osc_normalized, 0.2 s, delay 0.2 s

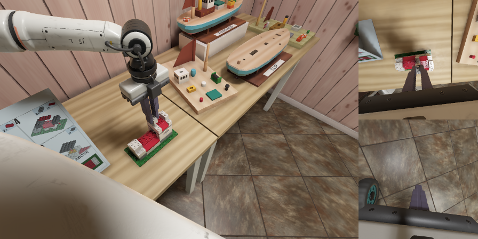R 73 -423 333, 19 -27 -94, -5 -96 26, 0. L 416 260 873, -1 0 -100, 95 -33 0, 14. Base. Head 25 52. Camera 138 32 1306, 56 26 -79, 42 -91 0

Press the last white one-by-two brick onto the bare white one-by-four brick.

[0.000, 0.000, 0.000, 0.000, 0.000, 0.000, 1.00, 0.000, -0.001, -0.049, 0.000, 0.000, 0.000, 1.00, 0.000, 0.000, 0.000, 0.000, 0.000]
